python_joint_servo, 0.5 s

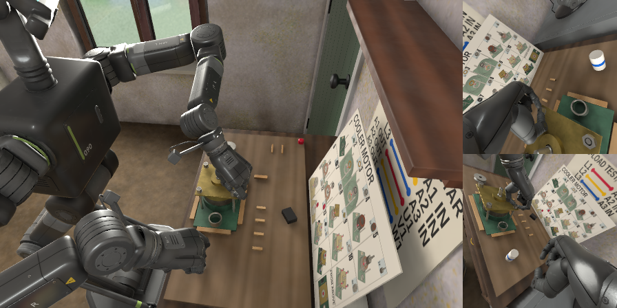R joints 119 81 -108 126 91 -58 11, 395 -274 163, -1 0 -100, 82 58 -1, 9, tips 17 30 106, 18 65 108, 6 43 74, -10 40 66, -21 39 59. L joints 101 19 -101 108 60 -64 60, 459 -41 105, 7 10 -99, -80 59 1, 3, tips 18 -34 106, 19 -58 109, 7 -45 63, -10 -42 56, -22 -41 51. Torso joints 290. Base. Camera 546 -530 744, -13 70 -70, 99 15 -3
right.servo_j([2.078, 1.406, -1.890, 2.196, 1.593, -1.011, 0.200])
right.gripper.move(0.009)
right.move_thumb(0.017, 0.030, 0.106)
right.move_index(0.018, 0.065, 0.108)
right.move_middle(0.006, 0.043, 0.074)
right.move_ring(-0.010, 0.040, 0.066)
right.move_little(-0.021, 0.039, 0.059)
left.servo_j([1.767, 0.330, -1.766, 1.879, 1.039, -1.118, 1.051])
left.gripper.move(0.003)
left.move_thumb(0.018, -0.034, 0.106)
left.move_index(0.019, -0.058, 0.109)
left.move_middle(0.007, -0.045, 0.063)
left.move_ring(-0.010, -0.042, 0.056)
left.move_little(-0.022, -0.041, 0.051)
torso.move(0.290)
base.move(0.000, 0.000, 0.000)

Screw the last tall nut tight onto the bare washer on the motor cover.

right.servo_j([2.081, 1.408, -1.888, 2.198, 1.594, -1.015, 0.200])
right.move_ring(-0.010, 0.040, 0.065)
left.servo_j([1.695, 0.430, -1.700, 1.706, 1.657, -0.812, -0.241])
left.gripper.move(0.000)
left.move_thumb(0.018, -0.041, 0.103)
left.move_index(0.020, -0.049, 0.104)
left.move_little(-0.021, -0.041, 0.052)
torso.move(0.289)
